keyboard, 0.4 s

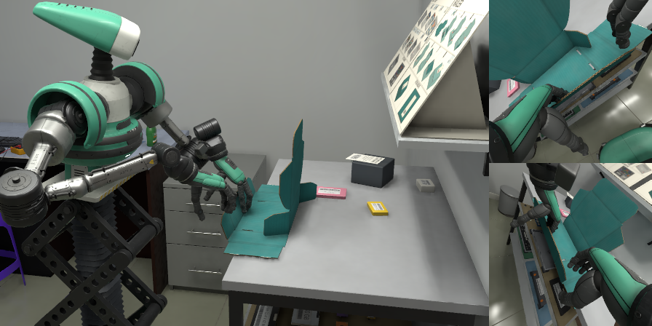R -84 552 1319, 13 99 7, 85 -14 51, 52, tips 15 13 124, 21 80 126, 4 81 125, -13 81 121, -28 83 109. L -58 602 1498, -22 97 4, -94 -23 24, 96, tips 15 12 123, 21 -106 124, 4 -107 125, -13 -107 122, -28 -105 102. Base. Camera 636, 0 30 95, 100 1 0

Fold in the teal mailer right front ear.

R> x1 L> d8 r7 s2
